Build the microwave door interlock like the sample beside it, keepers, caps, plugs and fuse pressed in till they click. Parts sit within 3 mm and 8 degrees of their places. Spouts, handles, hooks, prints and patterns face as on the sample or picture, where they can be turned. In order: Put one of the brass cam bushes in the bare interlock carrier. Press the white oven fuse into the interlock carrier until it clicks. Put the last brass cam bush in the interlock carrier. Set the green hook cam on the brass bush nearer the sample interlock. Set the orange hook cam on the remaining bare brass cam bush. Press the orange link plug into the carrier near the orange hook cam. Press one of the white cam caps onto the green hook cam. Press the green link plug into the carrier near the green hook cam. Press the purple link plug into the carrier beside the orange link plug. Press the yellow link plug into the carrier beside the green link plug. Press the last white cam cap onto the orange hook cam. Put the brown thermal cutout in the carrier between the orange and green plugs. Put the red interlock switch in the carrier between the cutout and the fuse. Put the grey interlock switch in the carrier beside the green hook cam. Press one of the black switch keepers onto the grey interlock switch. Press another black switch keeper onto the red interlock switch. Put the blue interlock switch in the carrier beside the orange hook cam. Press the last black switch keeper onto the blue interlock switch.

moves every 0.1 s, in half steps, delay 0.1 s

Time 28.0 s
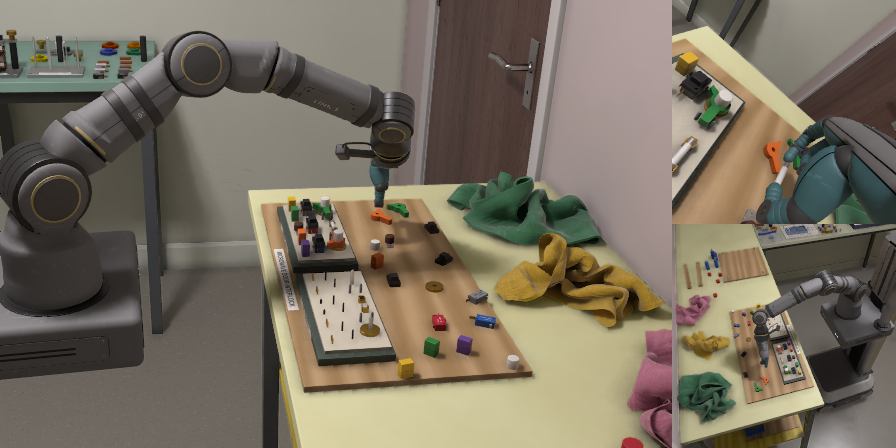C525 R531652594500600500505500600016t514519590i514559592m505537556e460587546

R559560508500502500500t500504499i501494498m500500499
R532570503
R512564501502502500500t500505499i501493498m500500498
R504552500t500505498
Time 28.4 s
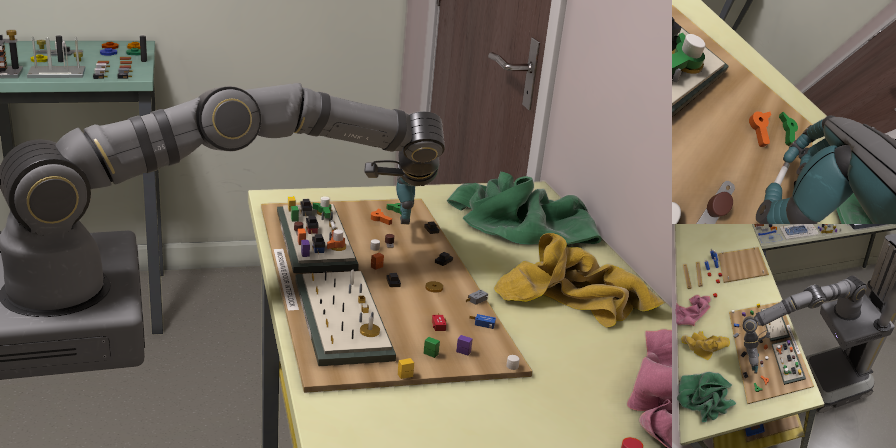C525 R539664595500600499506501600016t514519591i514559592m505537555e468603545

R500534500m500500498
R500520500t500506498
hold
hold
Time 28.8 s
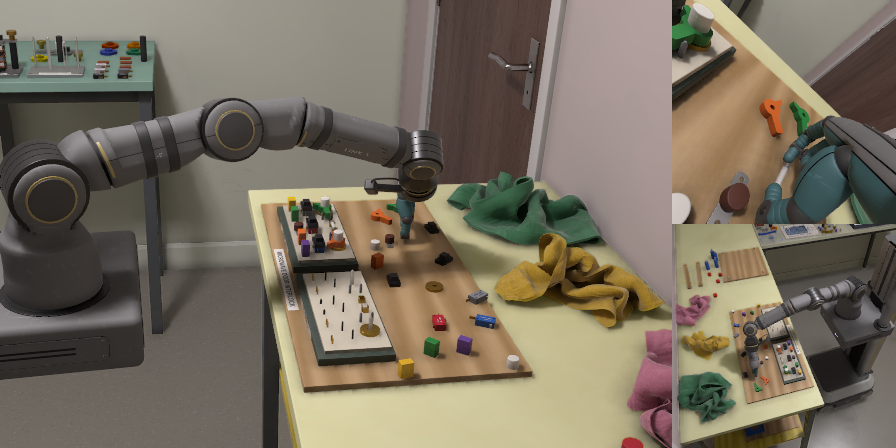C525 R539668595500600500506500600016t514519591i514559592m505537553e468605544

Ri501493497
hold
hold
Rt500503499i500496499
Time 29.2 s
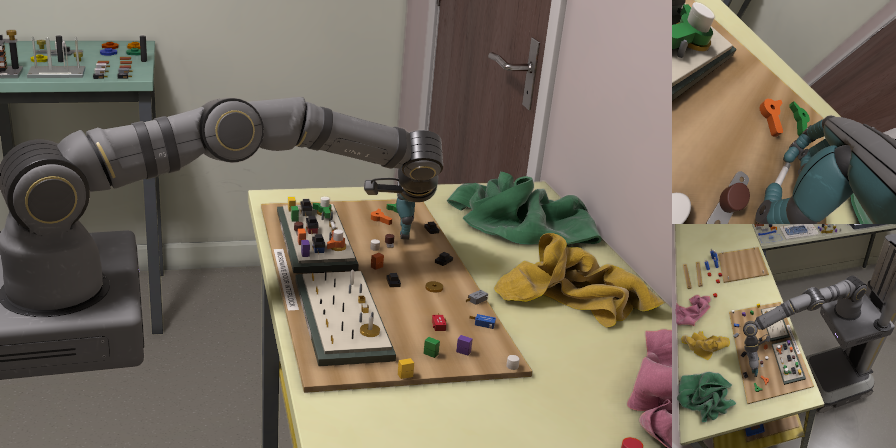C525 R539668595500600500506500600016t514519591i514559591m505537553e468605545

Rt499500500i500500501
Rt500499500i500501500
Rt500498500i500502500
Rt500497500i500503500
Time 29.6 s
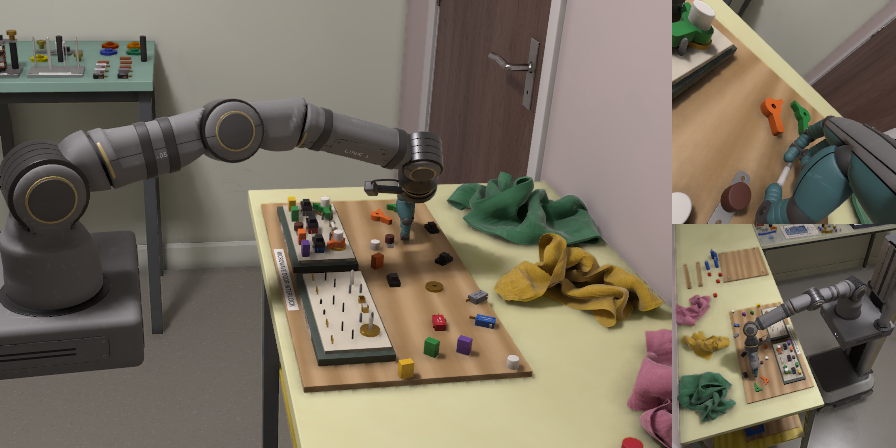C525 R539668595500600500506500600018t514518590i514560591m505537553e468605545

Rt499496500i499504500
Ri499505500
hold
Ri499503501
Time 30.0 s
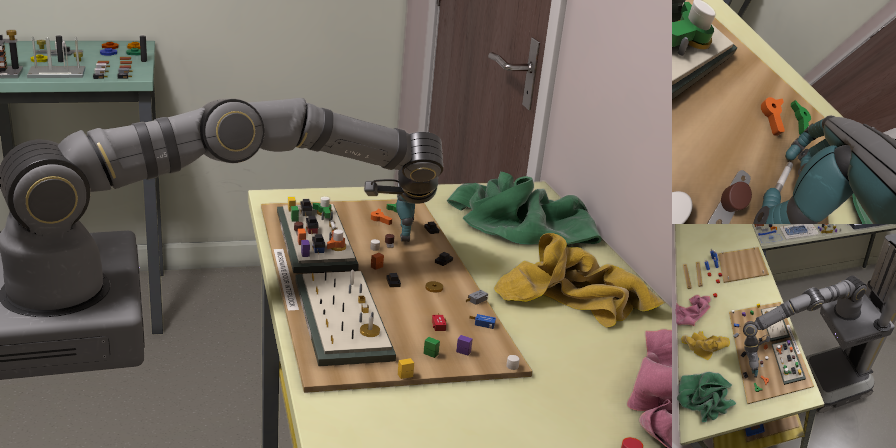C525 R539668595500600500506500600024t513514591i513564591m505537553e468605545

hold
R500488500
R500468500
R500456500500508500500m500500502
R500464498500522500500i500499499m500500505
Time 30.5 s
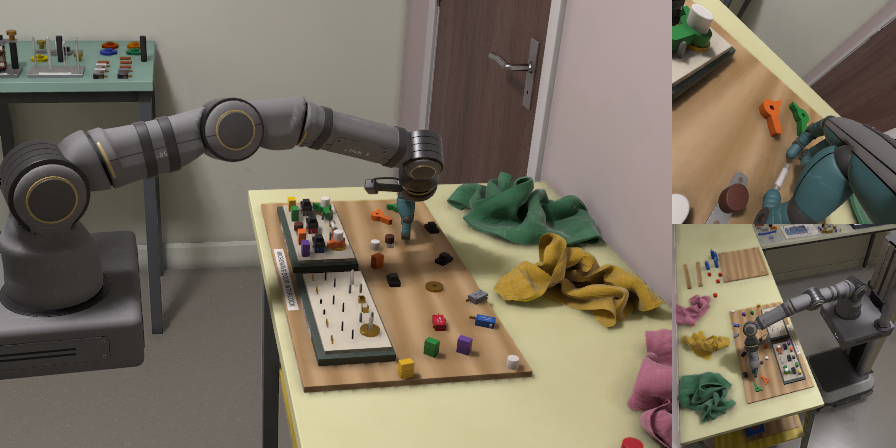C525 R539665595500600500506500600024t513514590i513565592m505537553e468603545

R500480498500536500500m500498506e466440522
R500490496500544500500m500499506e464440524
R500492496500546500500t500501500m500500505
R500494496500546500500
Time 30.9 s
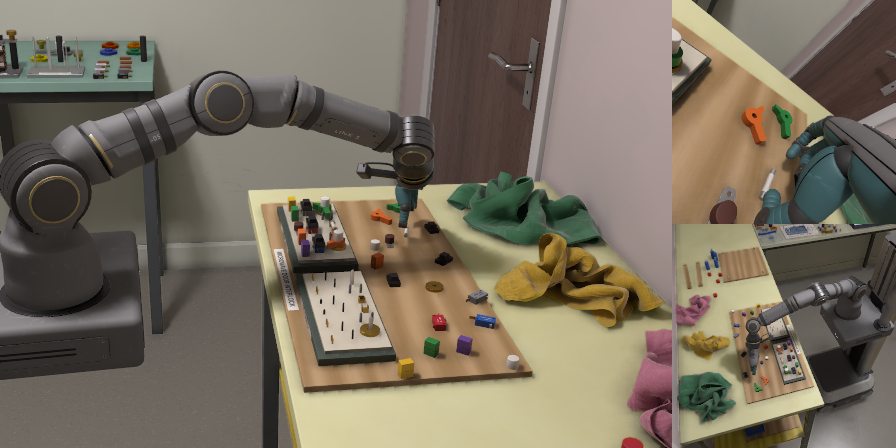C525 R539662595500600500527500596023t513514590i513564591m505536560e462593548

R500496496500546500500
R498496496498546500500
R497496494498546500500
R499496494500546498500
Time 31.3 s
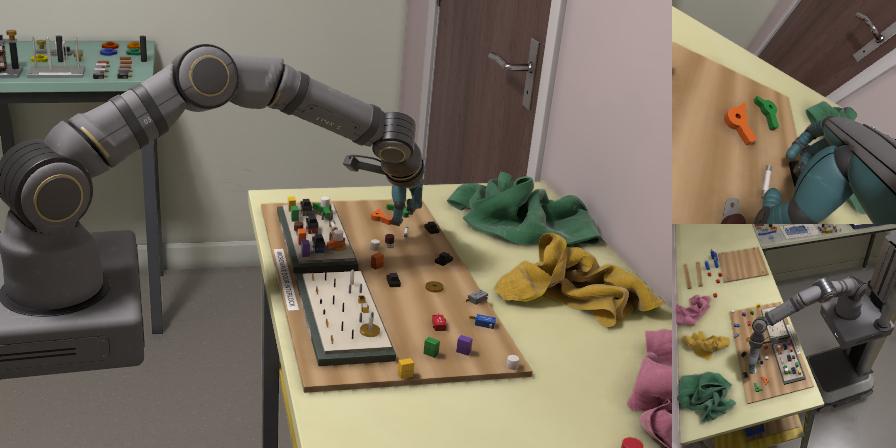C525 R539661595499600500553500585023t513515590i513564591m505537562e456586551

R499498494500546498500
R499498494500546500500
R499500494500546500500
R500500496500546500500
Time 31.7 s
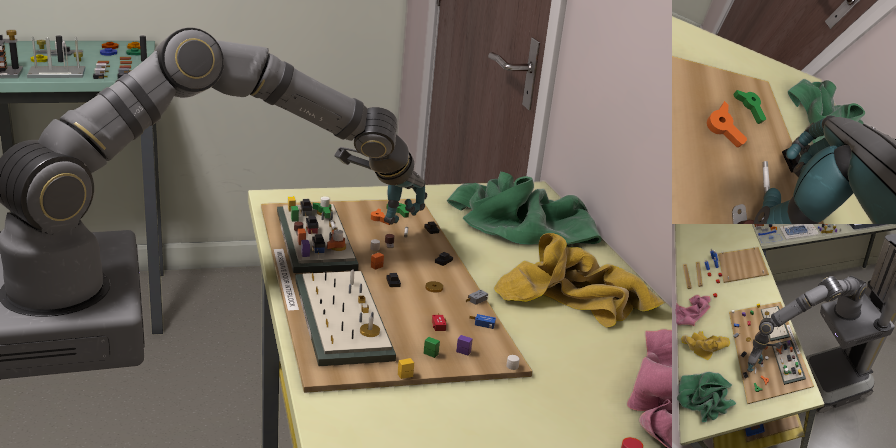C525 R539661594500600500575500566023t513515590i513564591m505537562e451584555

R500500496500546500500
R498500496498546500500
R500500496498546500500
R500500496500546500500e461532548
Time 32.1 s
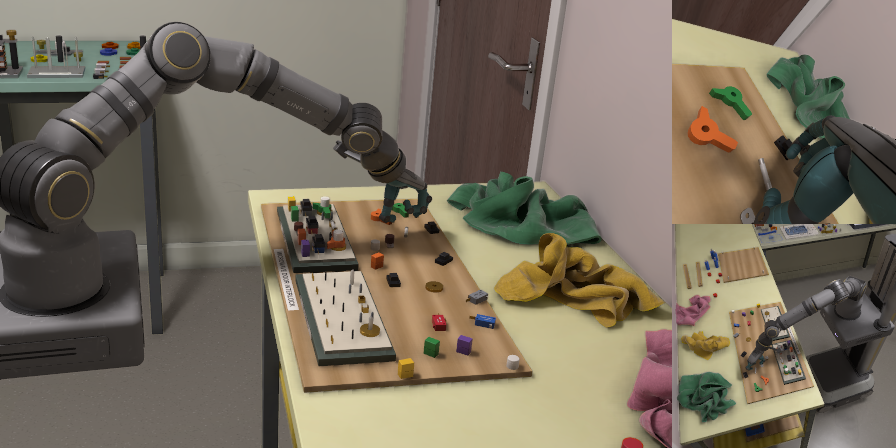C525 R539661593500600500591500543023t513515590i513564591m505537562e445585562

R500500498500548500500
R500502498500548498500
R500502498500546498500
R500502498500546500500
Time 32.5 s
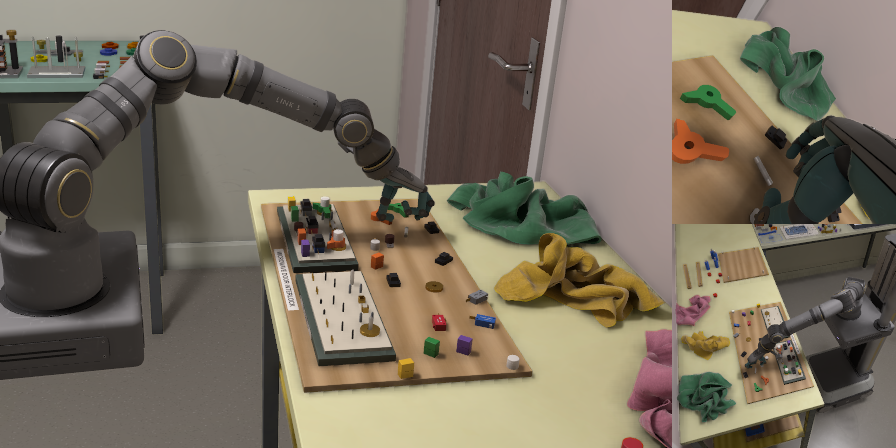C525 R538661593500600500599500515023t513515590i513564591m505537562e439593570

R500500498500538500500
hold
R500500498
R500500498500502500500
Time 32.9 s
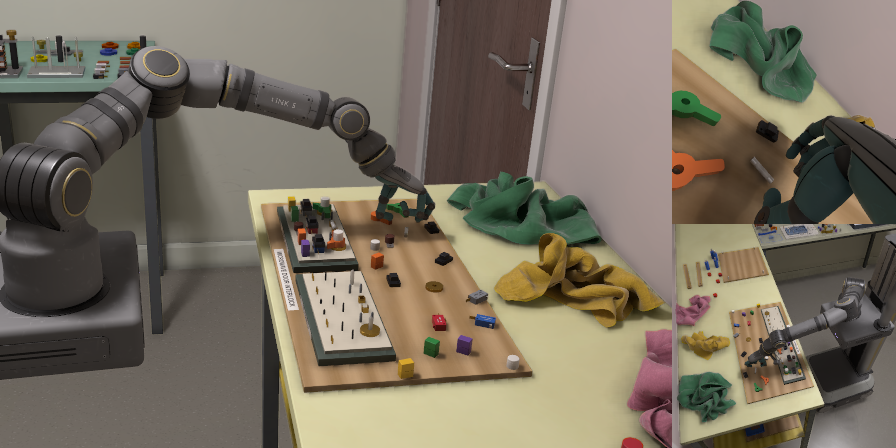C525 R538661593500600500600500495023t513515590i513564591m505537562e438598573

hold
hold
hold
R504508502500504500500t501505500i501495500
R509518507500506500500t501510500i501489500
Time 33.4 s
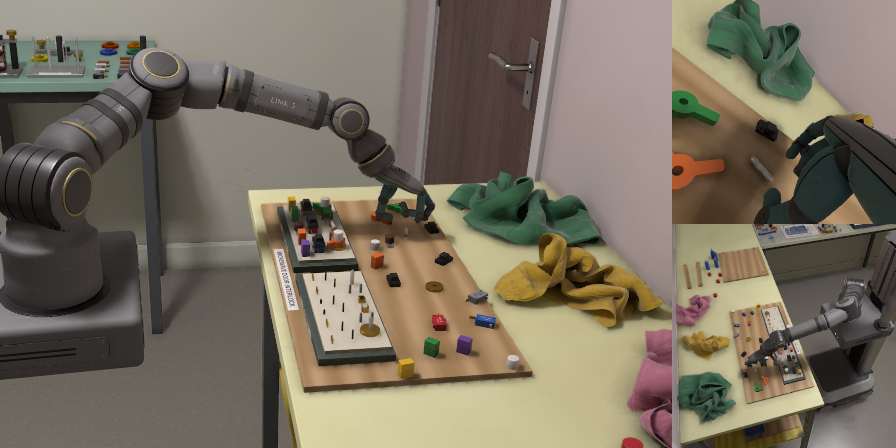C525 R538662593500600500600500494021t513516590i513563591m505537562e438598573

R511524509500508500500t500502500i500499500
R511524507500508500500t500503499i500497499m500500499
R506520503t500499500i500496500m500500501
R504516502502504500500t501501500i501495500
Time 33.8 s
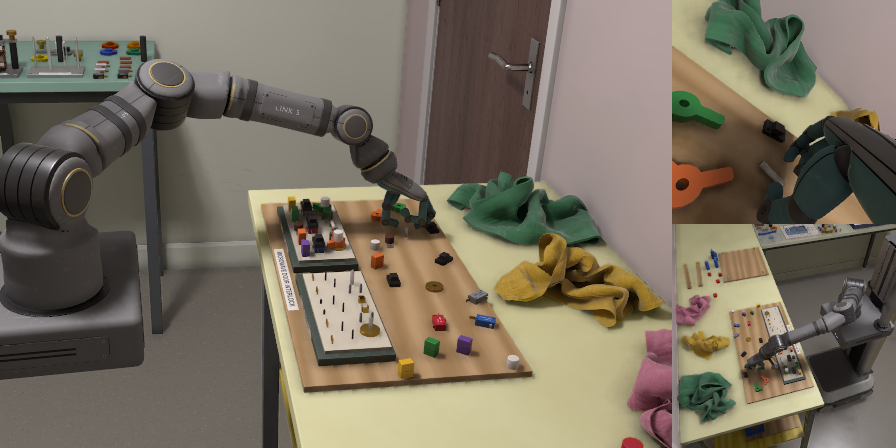C525 R540666595500600499599500489013t514521590i514557591m505537562e440603574

R502512500t501503500i501496500m500500501
R500512498t500504500i500498500
R500508498t500504500
Rt500501499i500498499
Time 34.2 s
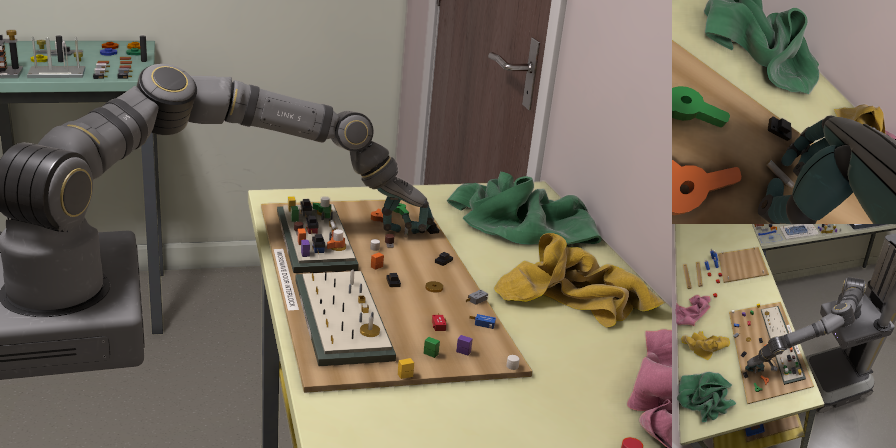C525 R540668595500600500599500488008t514524590i515553591m505537563e440604574

Rt500504498i501494498m500500498
Rt501507497i502491496m500500497
Rt501507497
Rt500498502i499505502m500500502
